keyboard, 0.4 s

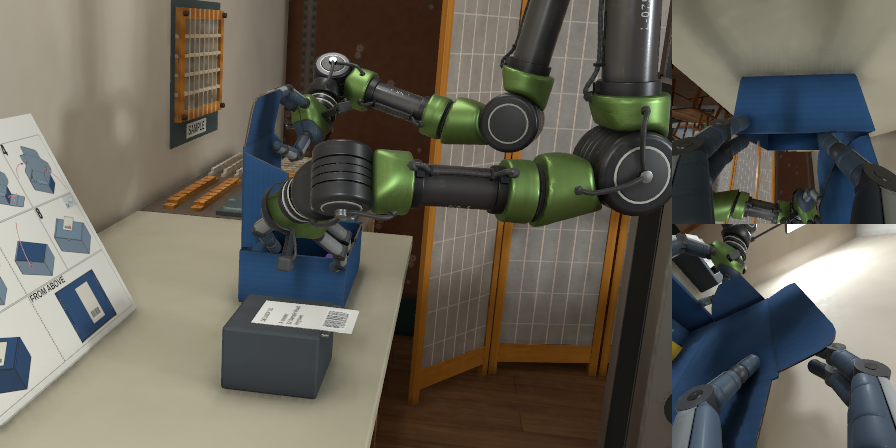R -93 171 1343, -50 0 -87, -27 -95 16, 52, tips 0 -35 146, 12 34 147, -12 33 147. L -25 321 1119, 12 66 74, -97 -8 22, 75, tips 0 46 145, 12 -46 146, -12 -46 146. Base. Camera 1209, 1 24 97, 100 -6 0

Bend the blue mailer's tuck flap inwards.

R> d14 s8 i13 j22 x1 L> x15 thumb 0 -2 -1
